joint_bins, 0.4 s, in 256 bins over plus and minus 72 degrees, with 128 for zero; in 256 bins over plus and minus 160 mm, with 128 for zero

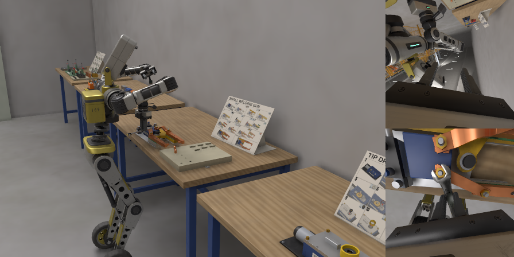R joints 109 6 -109 125 -83 66 89, 241 11 936, -1 -1 -100, 43 -90 1, 18. L joints 125 77 -114 100 4 80 74, 354 216 1244, -20 -98 -6, 88 -21 43, 56. Torso joints 418. Base. Camera -375 -2223 1664, 38 88 -30, 92 -39 0

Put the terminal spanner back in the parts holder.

128 127 128 127 129 128 134 1 128 128 128 128 128 128 128 130 128 128 128 128
